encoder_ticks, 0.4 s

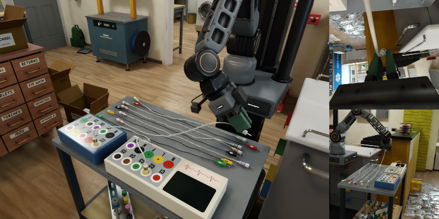R joints -6 31 101 48 63 56, 496 169 1030, -14 65 -75, -98 -20 1, 11. Torso joints 558. Base. Camera 1004 283 1372, -69 -50 -53, -59 81 1
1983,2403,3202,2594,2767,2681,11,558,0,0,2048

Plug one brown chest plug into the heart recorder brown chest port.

1994,2415,3031,2372,2885,2739,7,558,0,0,2048
